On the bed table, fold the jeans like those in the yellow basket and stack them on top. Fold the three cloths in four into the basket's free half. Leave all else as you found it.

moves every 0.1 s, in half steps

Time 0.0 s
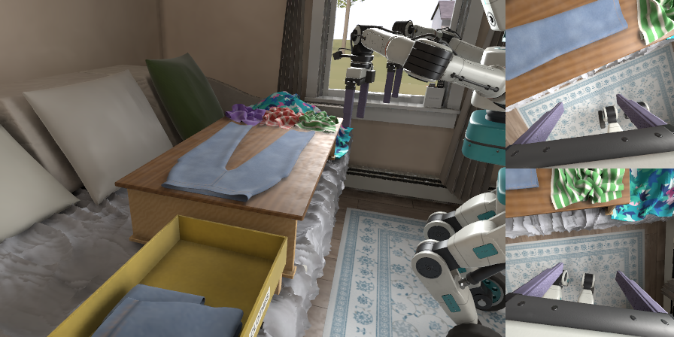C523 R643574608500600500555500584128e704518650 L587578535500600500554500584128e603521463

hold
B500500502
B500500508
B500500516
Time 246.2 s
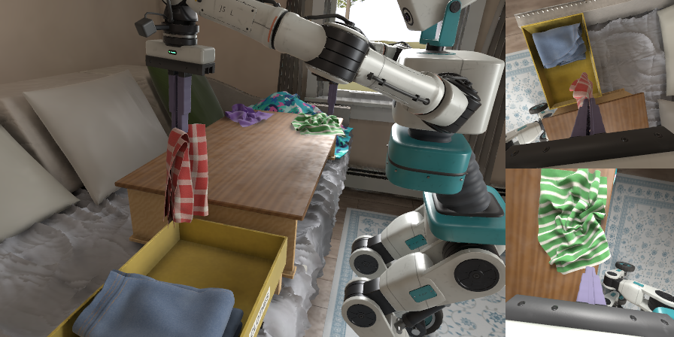C523 R581587597500600500595500469000e651532621 L464556426493600503408492538003e537513402

L484506477500478502500
L488514486500486502500
L492524490
L493536493502500502500
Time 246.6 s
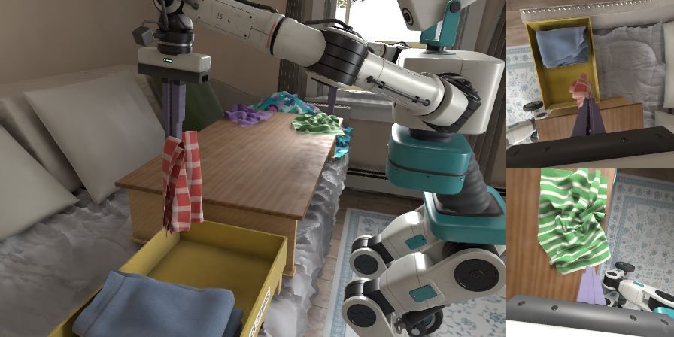C523 R581587597500600500595500469000e651532621 L462560423491600502405491530003e536515402

L495548495
L495560495
L496568497
L498572498
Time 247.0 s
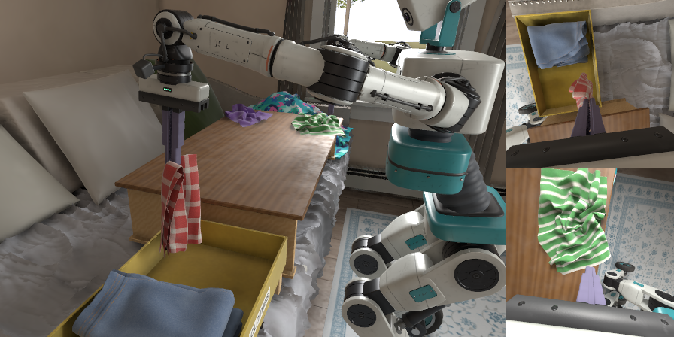C523 R581587597500600500595500469000e651532621 L461574422491600503405490530003e537521397

L498568500502500502500
L498542500
L500514500
hold
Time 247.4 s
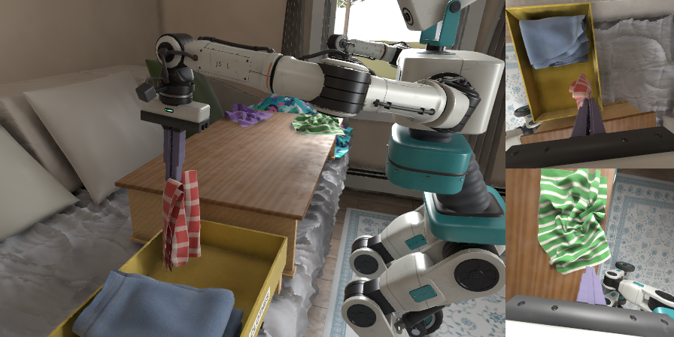C523 R581587597500600500595500469000e651532621 L461582422490599503405489530003e537526394

hold
hold
hold
hold
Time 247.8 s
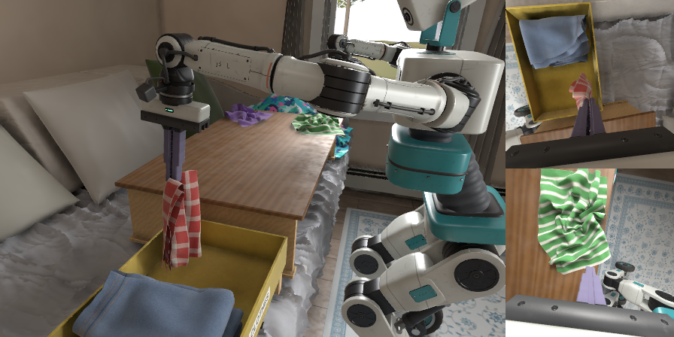C523 R581587597500600500595500469000e651532621 L461582422490599504405489530003e537526394

hold
hold
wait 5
L479506506500500502500
L459514511501502504500
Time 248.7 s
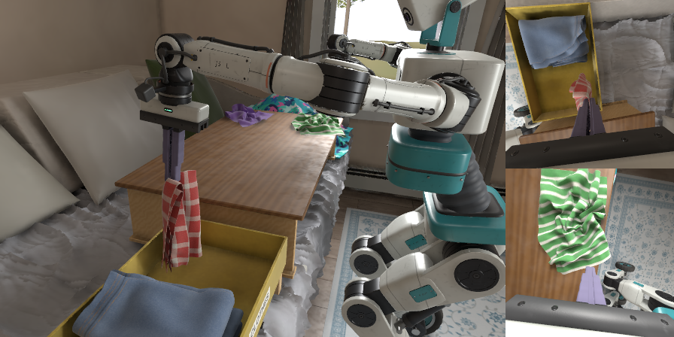C523 R581587597500600500595500469000e651532621 L459582422489599504405489530003e536526395

L459522511501502504500
L468522508501500506500
L479524506501500506500
L487526502501500506500
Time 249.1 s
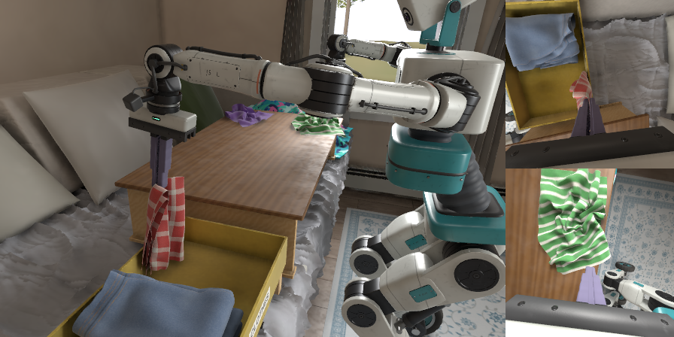C523 R581587597500600500595500469000e651532621 L452587424486599505406485531003e533528401

L500532498501500506500
L513534496501500504500
L521538494502500502500e520506461
L526540491502500502500
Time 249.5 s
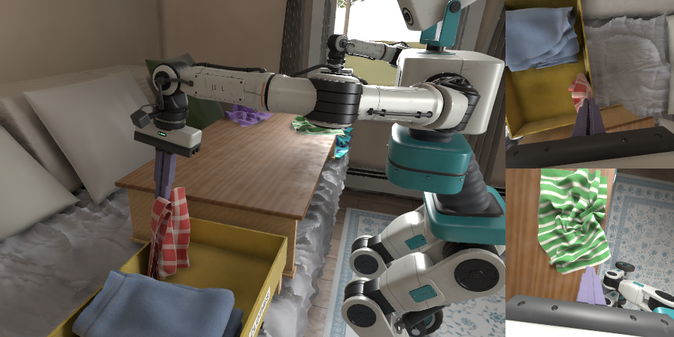C523 R581587597500600500595500469000e651532621 L454595424483598505407482531003e536531394

L528540489502500502500
L528540491
L530538491502500502500
L530536489
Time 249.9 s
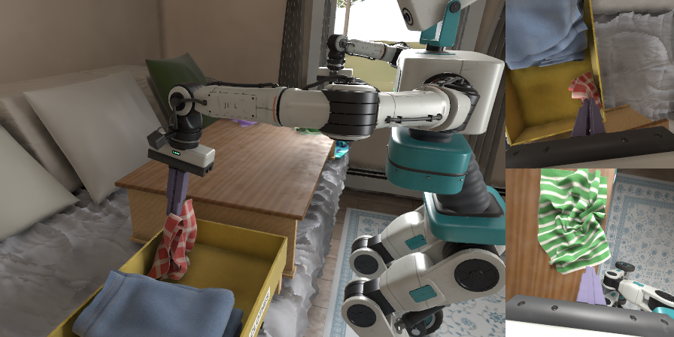C523 R581587597500600500595500469000e651532621 L460604422481598506407480531003e541534385

L533536488
L535538488502500500500
L535536488
L537536489502500502500
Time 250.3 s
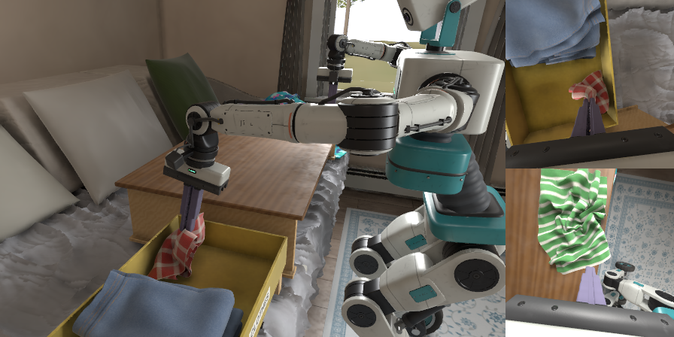C523 R581587597500600500595500469000e651532621 L467612419480598507407478530003e546537378

L537536489
L537534489
L537532489502500502500
L535530486
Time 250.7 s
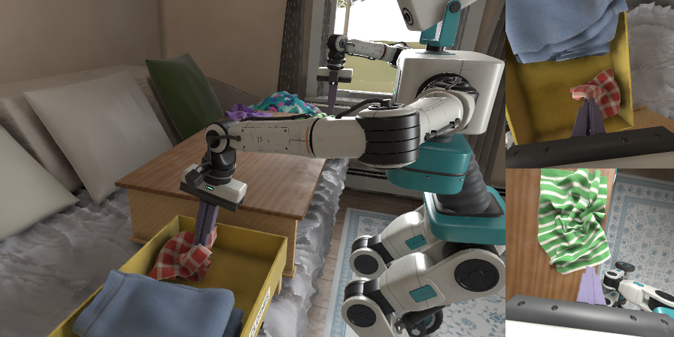C523 R581587597500600500595500469000e651532621 L476620417478597507408477530003e553540372

L535528488
L534528490500500500500
L535528488
L535528488500500502500
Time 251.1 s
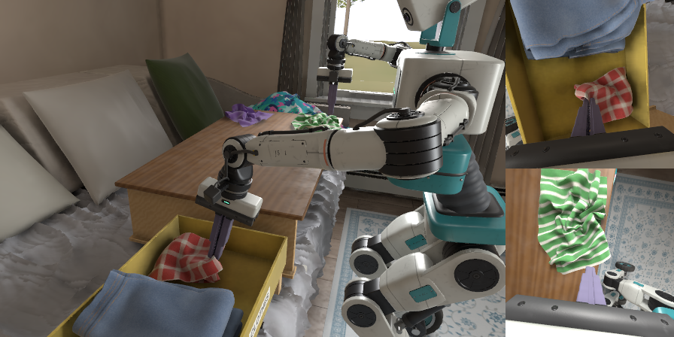C523 R581587597500600500595500469000e651532621 L483626414477597507408476530003e558541367

L535526488
L535524488502500500500
L535524488502500500500
L534524490
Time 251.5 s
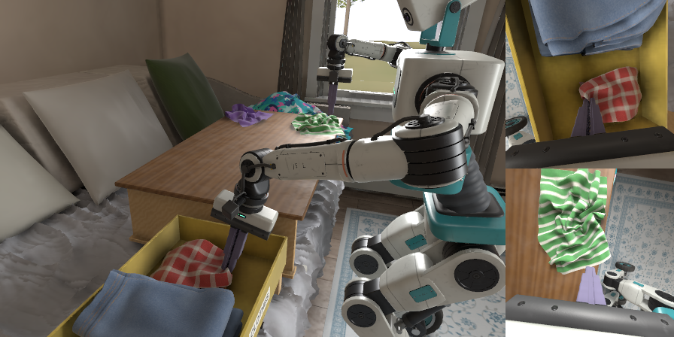C523 R581587597500600500595500469000e651532621 L491631411476597508408474530003e565542363

L534522490500500502500
L535522488
L535520486
L532518490502500500500
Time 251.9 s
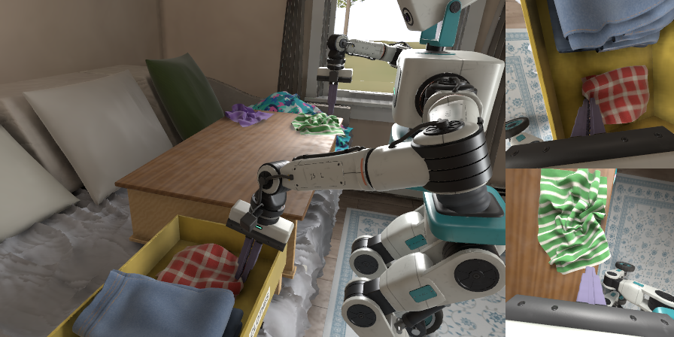C523 R581587597500600500595500469000e651532621 L499636409474596508409473530003e570543360

L521514494
hold
L502504498498500498490
L502504498
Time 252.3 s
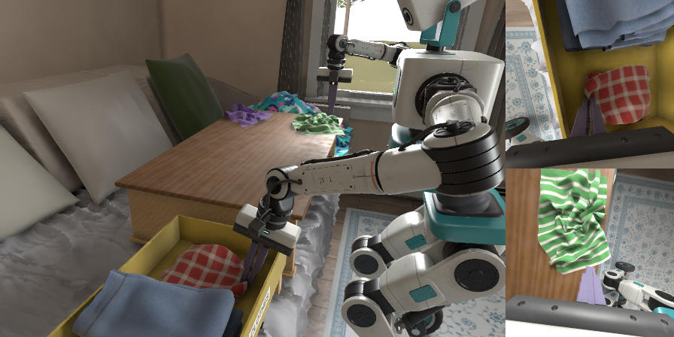C523 R581587597500600500595500469000e651532621 L501637408474596509409472530004e573543359

hold
hold
hold
hold
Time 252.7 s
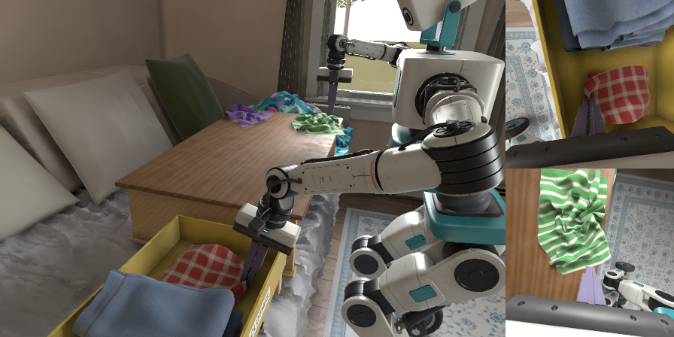C523 R581587597500600500595500469000e651532621 L501637408473596509409472530003e573543359

hold
L511502494499500496500
L518498493499500494510
L511498494499500494507
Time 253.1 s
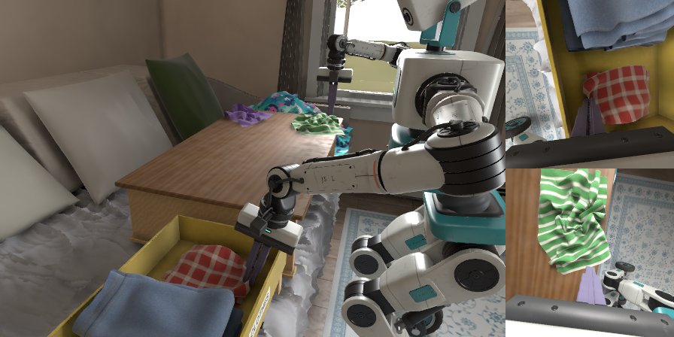C523 R581587597500600500595500469000e651532621 L503636408475596509408473530003e574542359

L502498498498500498516
L496496501
L493496503500500500515
L487496504
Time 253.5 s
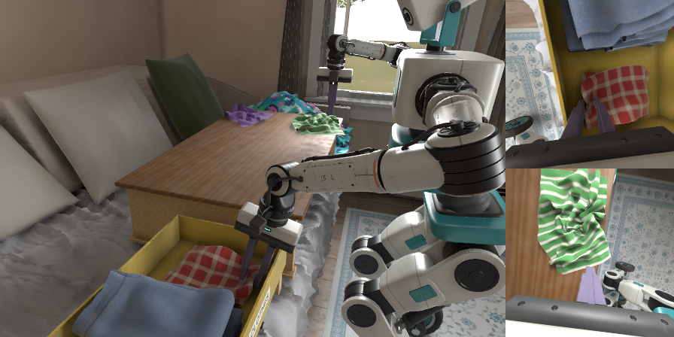C523 R581587597500600500595500469000e651532621 L502636408476597508408474530029e573542359

L485498503
L489498504
hold
hold
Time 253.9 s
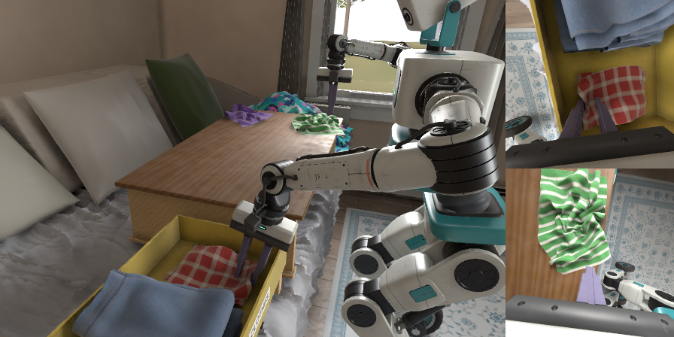C523 R581587597500600500595500469000e651532621 L500635408476597508408475530028e572543360

hold
L507484497498500498500
L511466496499500496500
L509456498499500496500
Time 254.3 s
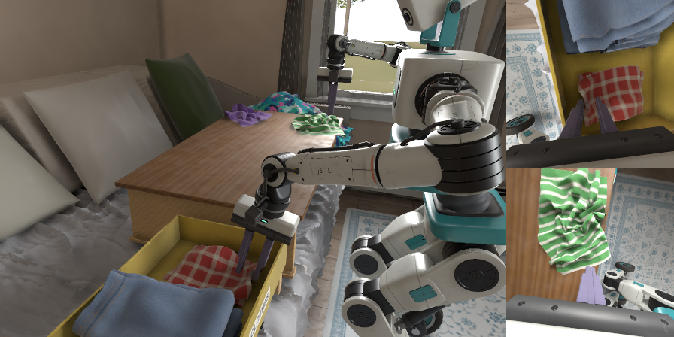C523 R581587597500600500595500469000e651532621 L502630408478597508408476530028e573542359

L506452499499500496504
L502448500497500493500
L498442502496500489506
L495436507496500489500
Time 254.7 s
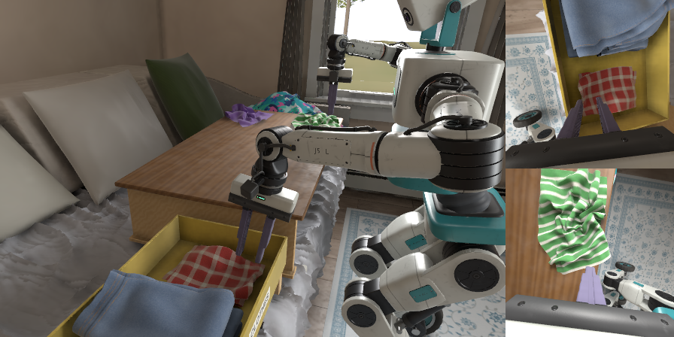C523 R581587597500600500595500469000e651532621 L502618408483598505406482531034e573541359

L492432509496500489504
L490426510496500489500e464486518
Re500496498 L485422514496500489503e459478523
L481416517496500489500
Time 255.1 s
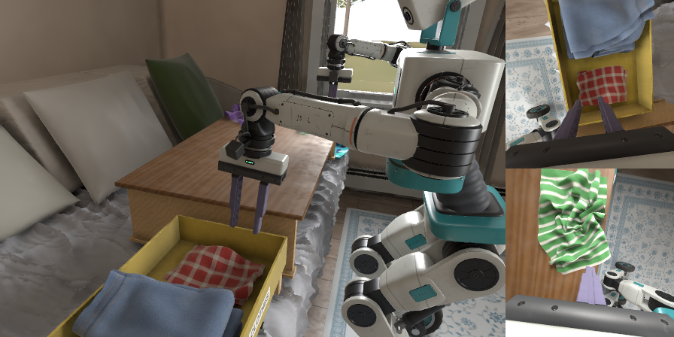C523 R581587597500600500595500469000e651532621 L499601411491600503405491531040e566538363

L481416515496500489500
L490450510
L497484504
hold
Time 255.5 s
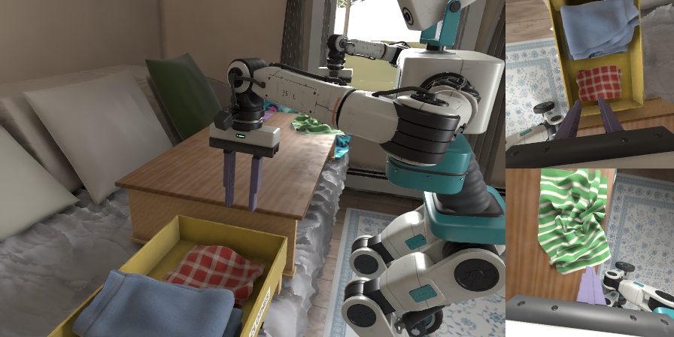C523 R581587597500600500595500469000e651532621 L497592412495600501405495531040e560535367

hold
hold
hold
L498502500
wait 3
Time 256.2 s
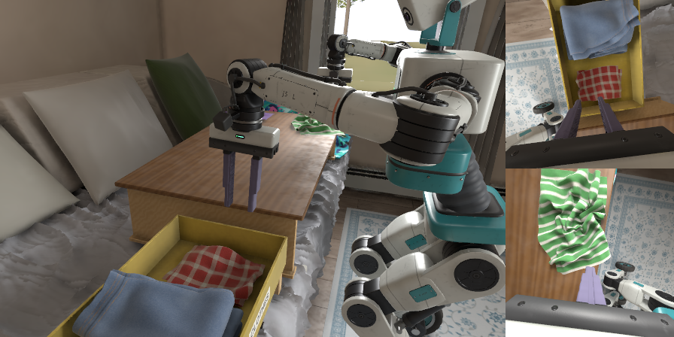C523 R581587597500600500595500469000e651532621 L497592412495600501405495531040e560535367

R502520502
R504538503
R504544503
R504544503
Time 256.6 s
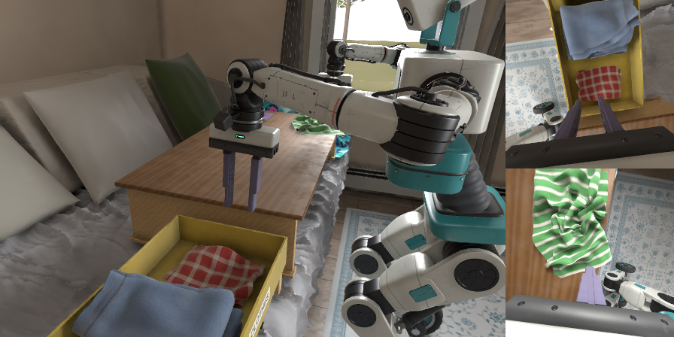C523 R581593598500600500595500469000e652534621 L497592413495600501405495531040e560535367

R503544505
R505544505
R506544503
R504542503
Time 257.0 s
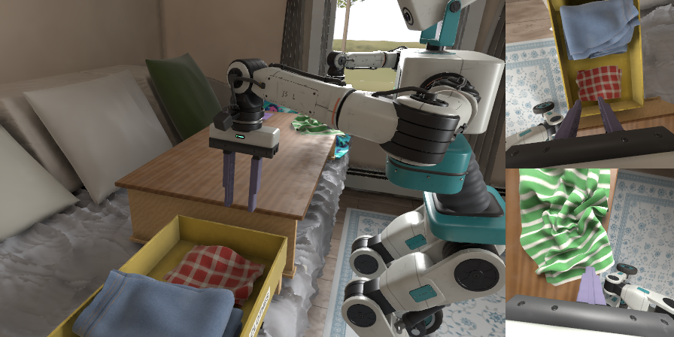C523 R582603598500600500595500469000e654536621 L497592412495600501405495531040e560535367

R502526500
hold
hold
hold
R500500502
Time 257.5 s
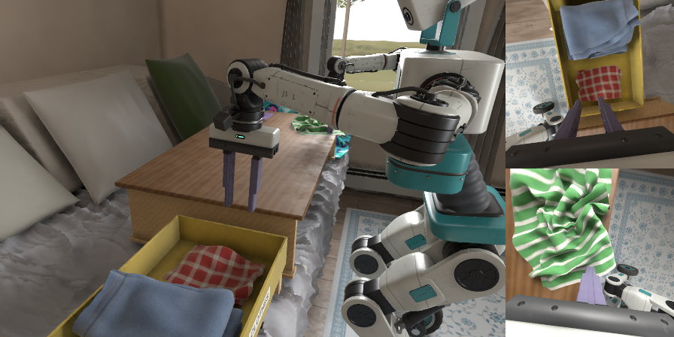C523 R583607598500600500595500469000e654537621 L497592412495600501405495531040e560535367

R500502502
R500504500
R500504500
R500504500
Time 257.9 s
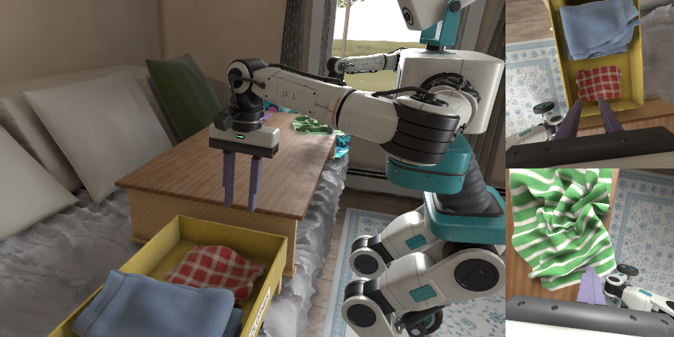C523 R583607599500600500595500469000e654537621 L497592412495600501405495531040e560535367

R500504500
R498504500
R493504497
R485502495
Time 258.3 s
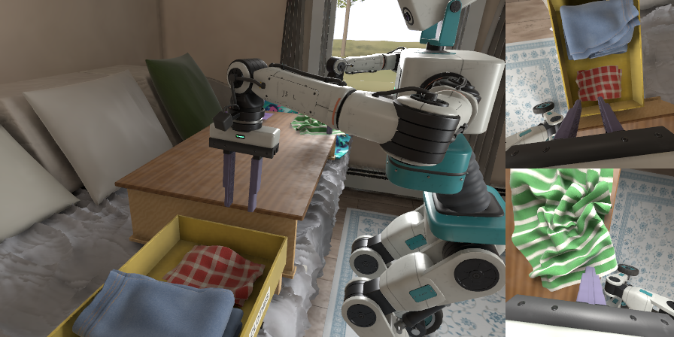C523 R581607598500600500595500469000e653537621 L497592412495600501405495531040e560535367

R475502493
R467504490
R462502487
R458502484
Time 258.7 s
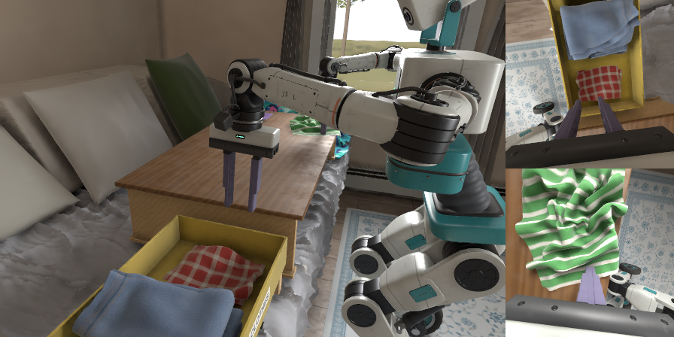C523 R574607596500600500595500469000e646535622 L497592412495600501405495531040e560535367

R454504483
R453502481
R453502479
R456502475498498502500
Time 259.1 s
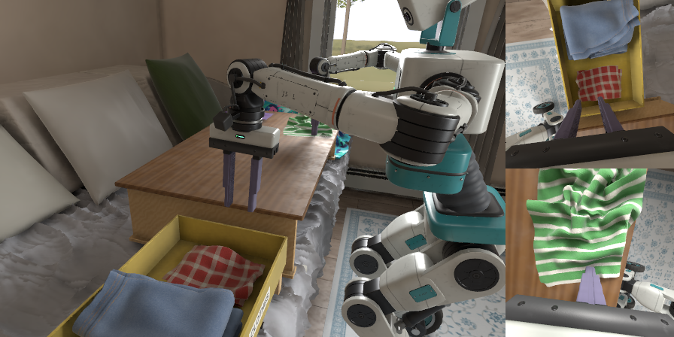C523 R564607592501600500595499469000e634533621 L497592412495600501405495531040e560535367

R460502474
R464502475
R467502471500498502500
R467504467500496502500
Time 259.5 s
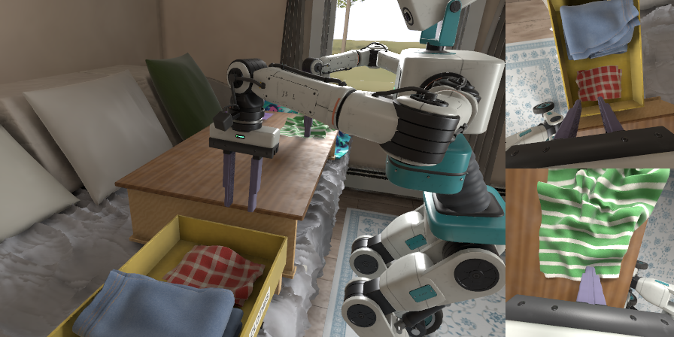C523 R557607585500600499596500470000e625532619 L497592412495600501405495531040e560535367

R468504464500496500500
R467502461500496500500
R465502457
R466504455500496502500
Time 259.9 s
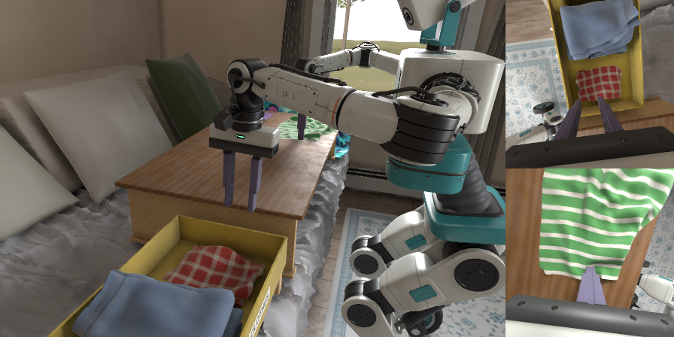C523 R549607577500600500596500473000e614532616 L497592412495600501405495531040e560535367

R466504451
R466504451500496500500
R469504449500496500500
R471504448500496502500
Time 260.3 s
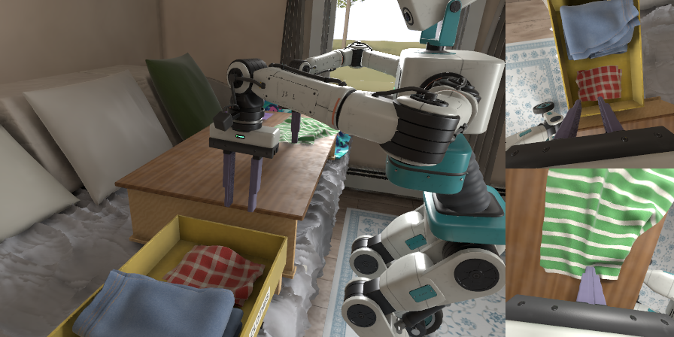C523 R542608566500600500597500476000e604531610 L497592412495600501405495531040e560535367

R471504448498496502500
R473504448498496500500
R477504449500496500500
R479504449500496502500
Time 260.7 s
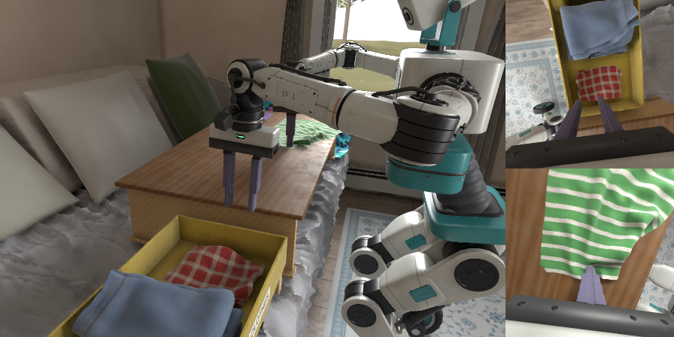C523 R537608555500600500598500479000e594531604 L497592412495600501405495531040e560535367

R481504452500496502500
R481504452500494500500
R481504450
R483504450498496502500
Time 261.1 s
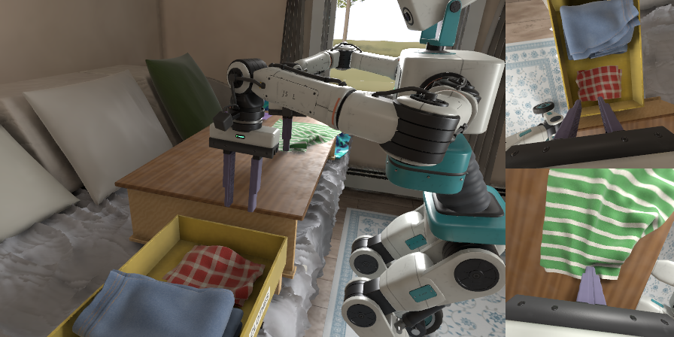C523 R532608544501600500598499482000e587532597 L497592412495600501405495531040e560535367

R483504452498494502500
R483504452
R483504450500496500500
R483504450500494500500
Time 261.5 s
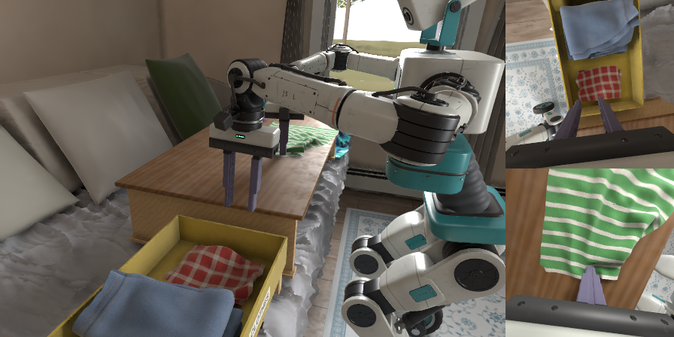C523 R529608533501600500599499486000e581532589 L497592412495600501405495531040e560535367

R483504452
R483504452500496502500
R483504450500494502500
R481504450
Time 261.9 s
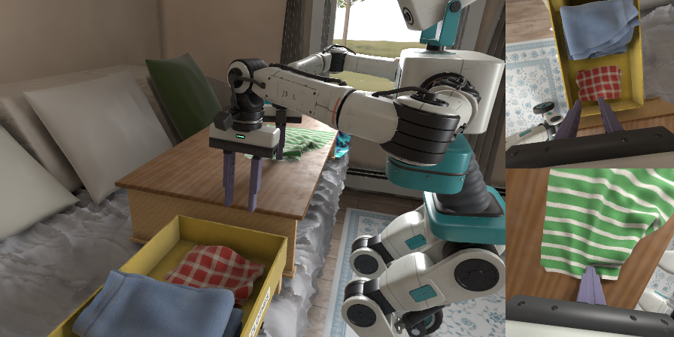C523 R525608523500600500599500489000e575533580 L497592412495600501405495531040e560535367

R483504450500496500500
R483504450500494500500
R483504450
R484504452500496502500
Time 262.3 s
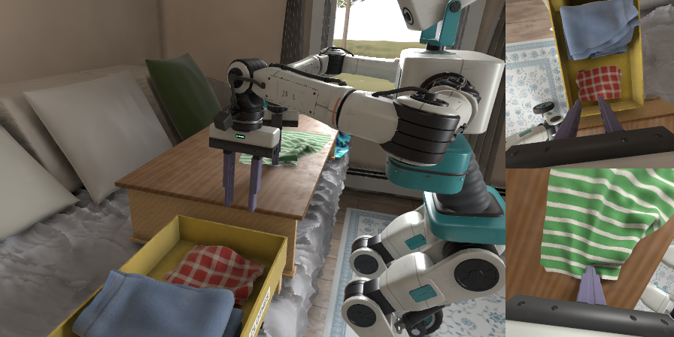C523 R521608512501600500600499492000e570534569 L497592412495600501405495531040e560535367

R484504452500494502500
R487504461
R493504480
hold
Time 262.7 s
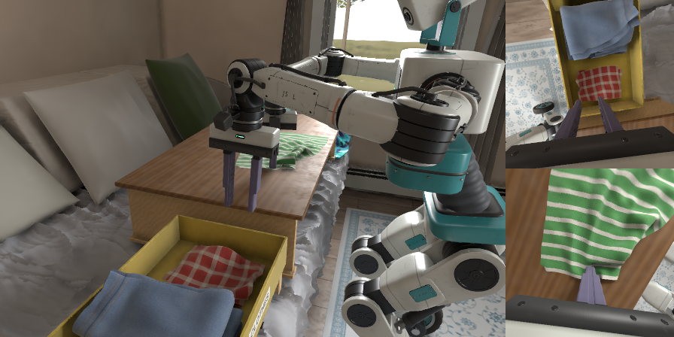C523 R519608505500600500600500495000e568534562 L497592412495600501405495531040e560535367

hold
hold
R501472504498500500510 L501496506500498498500
R504442511498502500500 L504488511
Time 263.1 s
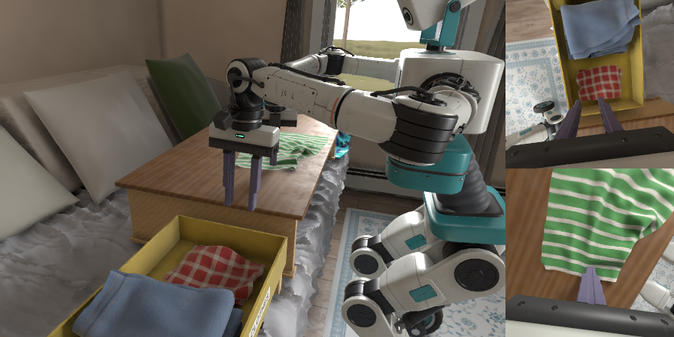C523 R519603506500600499600500494000e568533563 L497591413496600501405496531040e559535367

R505436517 L505486517498500498500
R507450520500502500513 L507490520
R506470523500504500500 L506496521500500498500
R507486526500506500500 L507500526
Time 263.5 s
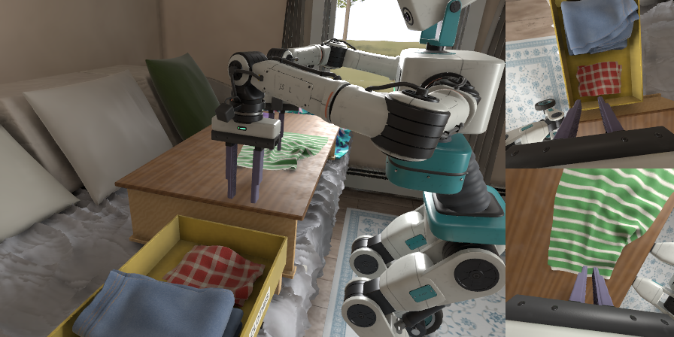C523 R521594511500600499600500492013e570527567 L499589418497600501405497531040e557534369

R509492530500506500500 L507500530
R510492532500506500505 L508500534
R511492537500506498500 L509500538500500498500
R513494541500506498503 L508500542
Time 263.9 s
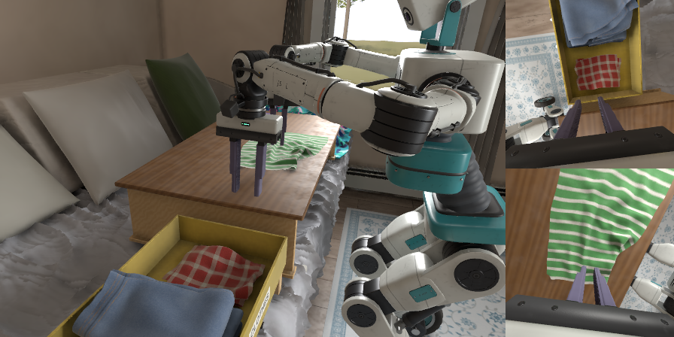C523 R523592518500600499599500487021e573526574 L500589426498600501405498531040e554533371

R512494547500506500500 L508502544e478488522
R513494549500506500503 L507500548
R514494554 L509498550500500500500
R516496558500504498500 L510500555
